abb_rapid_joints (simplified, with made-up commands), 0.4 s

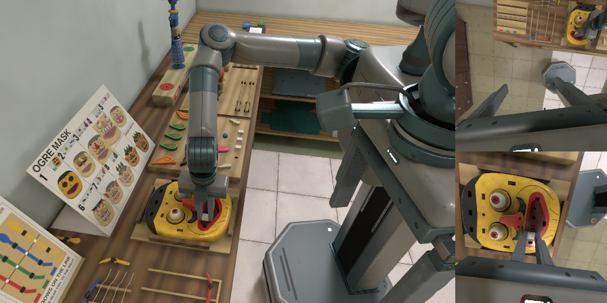R joints 100 4 -114 93 -81 67 10, 558 69 37, 0 0 -100, -97 26 0, 21. L joints 6 130 20 107 137 -99 27, 376 435 468, 0 0 -100, 0 -100 0, 128. Torso joints 671. Base. Camera 564 604 795, -9 -73 -68, -99 11 2
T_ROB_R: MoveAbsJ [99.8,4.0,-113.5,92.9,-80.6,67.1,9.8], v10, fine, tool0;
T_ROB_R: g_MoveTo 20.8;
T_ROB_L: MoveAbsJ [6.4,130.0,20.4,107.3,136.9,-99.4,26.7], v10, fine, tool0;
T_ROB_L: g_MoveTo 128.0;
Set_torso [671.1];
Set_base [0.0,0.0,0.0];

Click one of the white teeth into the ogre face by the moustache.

T_ROB_R: MoveAbsJ [99.6,4.0,-113.8,93.2,-81.4,66.6,10.3], v10, fine, tool0;
T_ROB_R: g_MoveTo 35.8;
Set_base [-0.2,-0.1,0.0];
